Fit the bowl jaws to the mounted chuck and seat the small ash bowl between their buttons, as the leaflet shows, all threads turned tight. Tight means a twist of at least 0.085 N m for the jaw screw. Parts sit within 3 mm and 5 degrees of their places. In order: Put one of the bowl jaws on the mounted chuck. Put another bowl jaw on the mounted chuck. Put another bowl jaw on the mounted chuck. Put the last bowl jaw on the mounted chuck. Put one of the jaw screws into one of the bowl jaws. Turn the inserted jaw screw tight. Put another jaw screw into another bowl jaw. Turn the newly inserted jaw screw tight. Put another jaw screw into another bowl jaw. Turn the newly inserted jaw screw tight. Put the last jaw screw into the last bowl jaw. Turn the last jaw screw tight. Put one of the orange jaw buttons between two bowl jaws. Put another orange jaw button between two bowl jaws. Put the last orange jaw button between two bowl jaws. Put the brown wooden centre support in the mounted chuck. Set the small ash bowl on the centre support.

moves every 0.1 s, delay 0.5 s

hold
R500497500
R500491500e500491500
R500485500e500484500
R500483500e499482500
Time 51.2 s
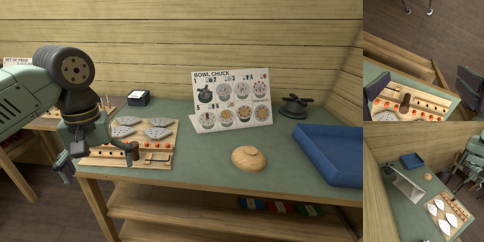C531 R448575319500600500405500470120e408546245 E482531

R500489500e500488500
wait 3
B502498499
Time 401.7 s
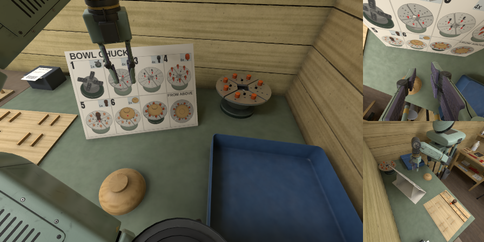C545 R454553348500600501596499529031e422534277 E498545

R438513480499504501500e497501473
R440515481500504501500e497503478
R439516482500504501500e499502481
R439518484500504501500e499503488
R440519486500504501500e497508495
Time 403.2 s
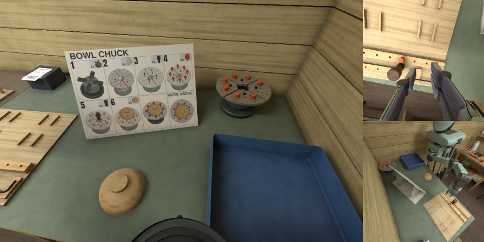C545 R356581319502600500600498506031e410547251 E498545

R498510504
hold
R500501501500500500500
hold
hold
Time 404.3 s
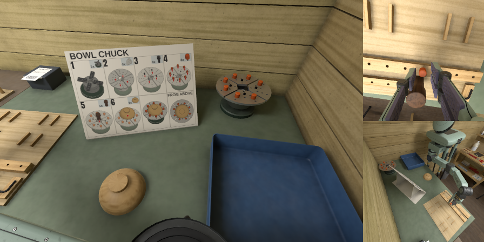C545 R341599320500600500600500502031e409557263 E498545

hold
R499504498
R499509495500499500494
R498511494
R499510495
R499507497
R500503499500500500483
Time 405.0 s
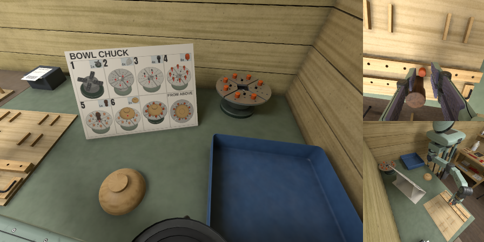C545 R342599320500600500600500502031e409557263 E498545

R500501500
hold
hold
hold
hold
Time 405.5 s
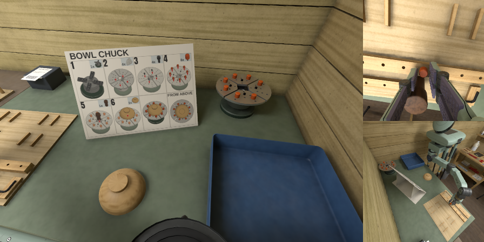C545 R341603318500600500600500503024e408559259 E498545

R500498500
R500488500
R502476501
R513471504
R527472507
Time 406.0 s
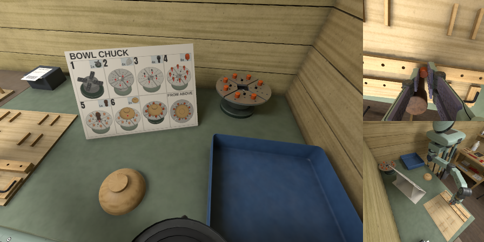C545 R341603318500600500600500503016e408559259 E498545

R543475511
R554479514
R560482516
R563484517
R562487517
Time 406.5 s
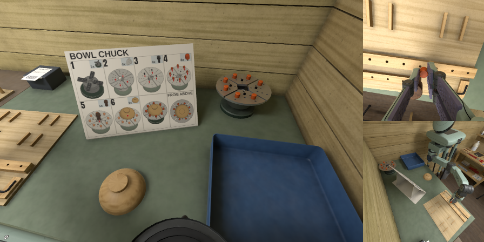C545 R345594319499600500600501503016e409555259 E498545

R564488518
R563490517
R563490517
R564490518
R564492518
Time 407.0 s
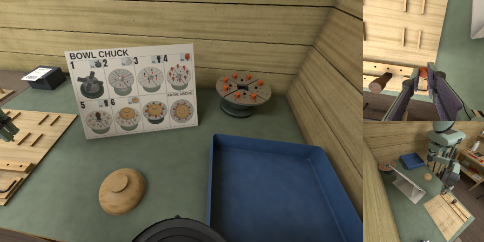C545 R375583327498600500600502503015e409549248 E498545

R564492518
R564492518
R564493518
R565494518
R563494518
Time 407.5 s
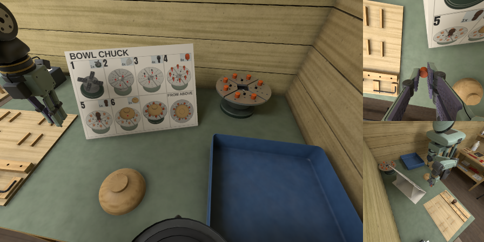C545 R409578336499600500600501503015e411544249 E498545

R565494518
R564495518
R562496517e516498541
R562496517e517505546
R562496518e523499544
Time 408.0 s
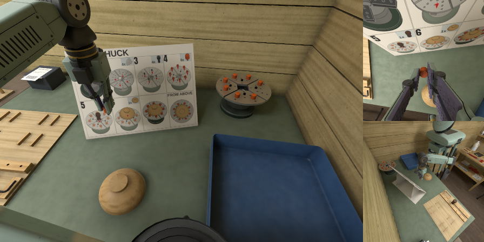C545 R443574346499600500600501503015e415537261 E498545

R564496518e529497544
R563497517e531503546
R564498518e535502544
R563499517e540496538
R564499517
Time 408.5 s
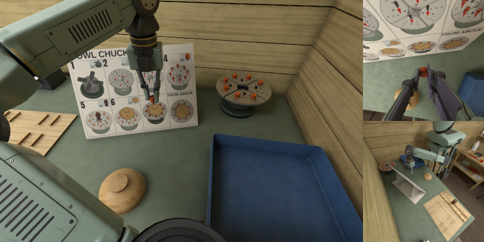C545 R477572355499600500600501503015e424533282 E498545

R563499518
R562500518e549510536
R563501518e552513534
R563504518
R563504517
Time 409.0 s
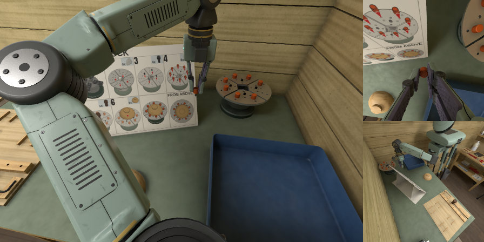C545 R512570365499600499600501503015e443532306 E498545

R560506517
R556508517
R549511515
R540512512
R525513508
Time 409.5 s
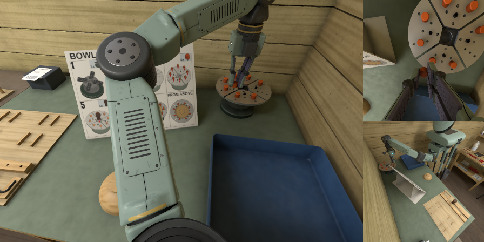C545 R546571374499600499600501503015e472534324 E498545

R512512505
R504508503
R501504502
R500501501
hold
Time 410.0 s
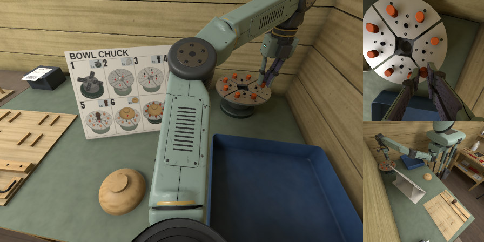C545 R572576381499600499600501503015e501539329 E498545

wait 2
R499501500
R499503500
R500505500499500500500
R500505499
R500506499
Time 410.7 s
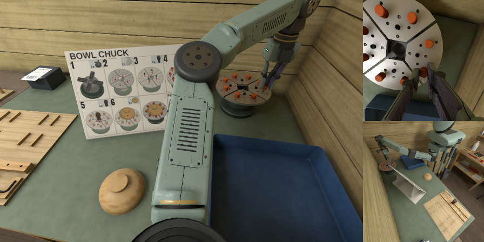C545 R574579382500600500600500503015e504540330 E498545

R500506500
R500506500
R500506500
R500505500
R500503500
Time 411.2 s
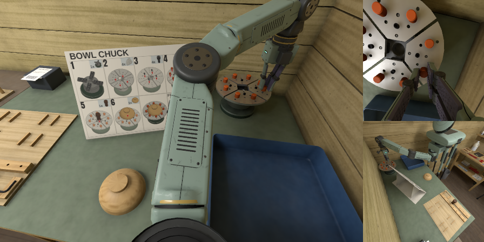C545 R574581382500600500600500503015e504541330 E498545

hold
hold
R500501500500500500510
hold
hold
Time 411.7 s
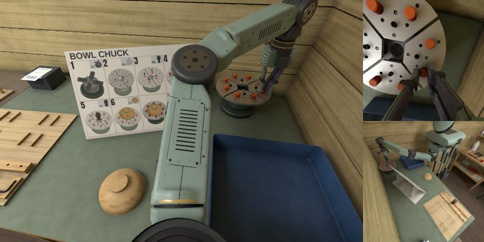C545 R574584382500600500600500503015e503542331 E498545

hold
hold
hold
R500496500
R500488500
R499480498
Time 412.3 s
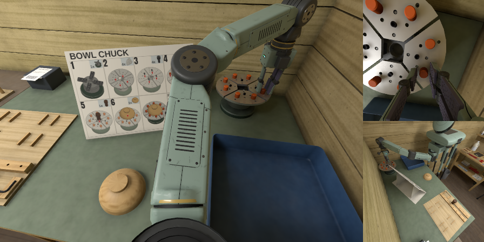C545 R574584382500600500600500503026e503543331 E498545

R496473494
R486466488
R472462483
R459463479500500500528
R449469477
R443477477
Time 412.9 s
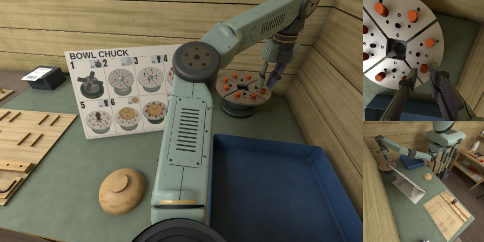C545 R574578381500600500600500503026e504541330 E498545

R438483477
R438488478
R438492479e446501478
R435495479
R435498480
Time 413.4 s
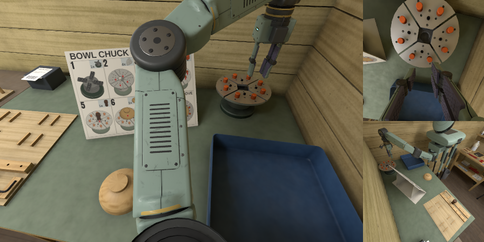C545 R555560371500600501600500503037e487530325 E498545

R436499481
R437501481
R435503481
R435504481
R435505481e464510458
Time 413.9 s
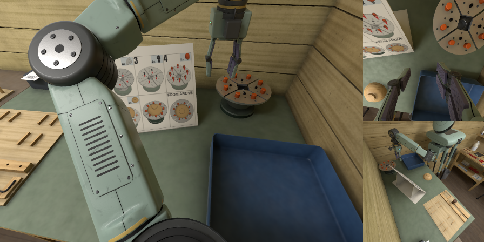C545 R521554359500600501600500503054e456528312 E498545

R435506481e468507454
R435506481e472507453
R436507482e478503452
R436509482e482503452
R436509482e487501453
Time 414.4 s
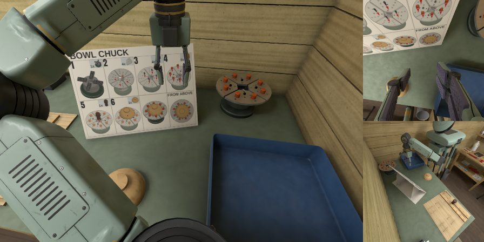C545 R484556348500600500600500503054e427534289 E498545

R437509483e489506459
R437510484e492505463
R437511483e495503465
R437511483e496505470
R438511484e500499473
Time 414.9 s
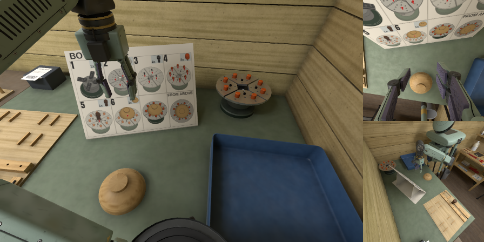C545 R452559339500600500600500503054e417536268 E498545

R438512484e500501478
R437513483
R438514484
R439514485
R437515484
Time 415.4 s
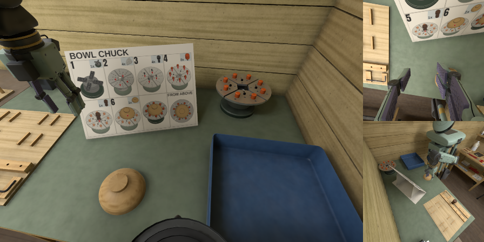C545 R418565330501600500600499503054e413539248 E498545

R439516485
R439517485
R440517486
R440518486
R448517489
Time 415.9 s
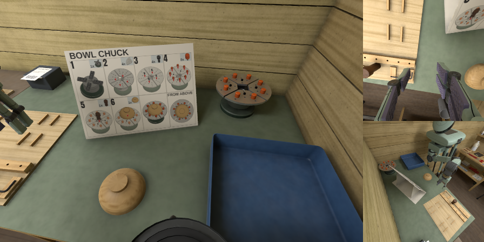C545 R384572321501600499600499503054e411543241 E498545

R455516491
R466515494
R477513496
R488509499
hold
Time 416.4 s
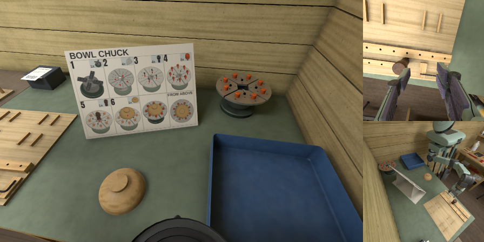C545 R352581312501600499600499503054e410548248 E498545

R499501502
hold
hold
R500505501
R500510501
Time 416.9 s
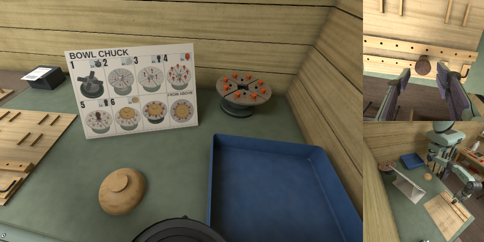C545 R338587309501600500600499503054e410551260 E498545

R500513500501500500500
R500513500501500500491
R500511500
R500509501
R500506500
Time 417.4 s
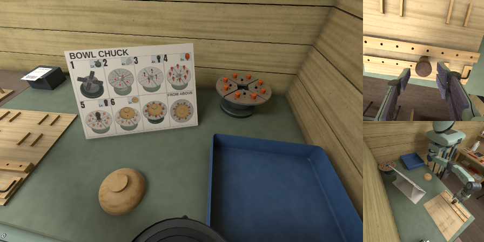C545 R338589309500600499600500503054e409552260 E498545

R500503500500500500482
hold
hold
hold
hold
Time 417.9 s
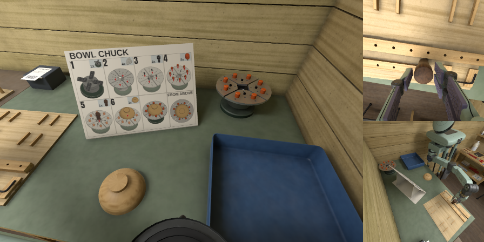C545 R338595309500600500600500503045e408555256 E498545

hold
R500498500
R500487500
R502476501
R513470505
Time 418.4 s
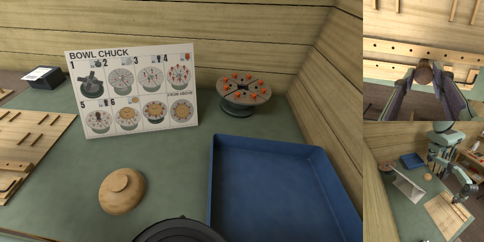C545 R338595309500600500600500503036e408555256 E498545

R526470510
R542472515
R553475519
R560479522
R561482522
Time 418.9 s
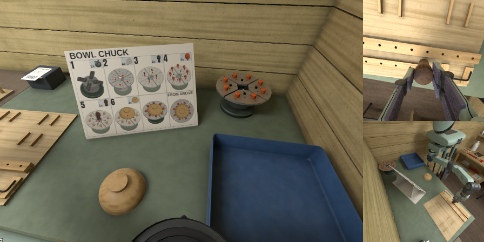C545 R339588310500600500600500503036e409553258 E498545

R562484523
R562485523
R562486523
R563487524
R563487524
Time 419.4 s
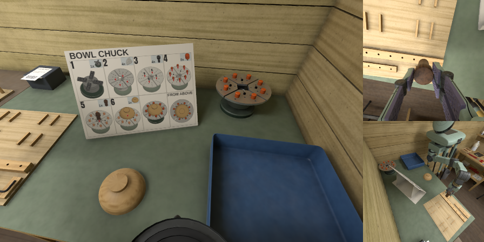C545 R364575319498600500600502503036e410546248 E498545

R563488524e504493519
R563489524e503496524
R563490524e504497528
R564490524e506496532
R564491524
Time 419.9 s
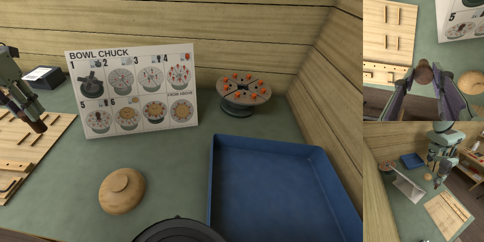C545 R401567333499600500600501503036e413539249 E498545

R563492523
R563492524
R562492524
R563493524
R561494523
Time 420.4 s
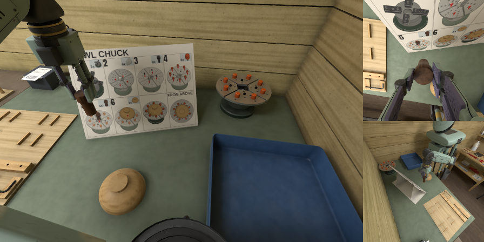C545 R431562344499600500600501503036e415537261 E498545

R562494523
R561495523e531496541
R562496524e533504545
R561498524e537503542
R562498523e542498537
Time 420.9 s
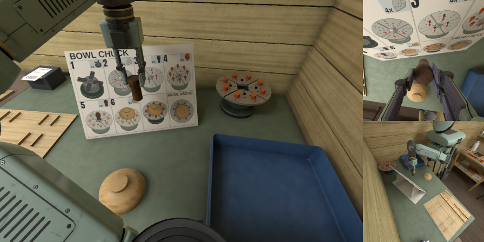C545 R465558357499600500600501503036e425530280 E498545

R563498523
R563499524
R562501524
R562502524
R561505524
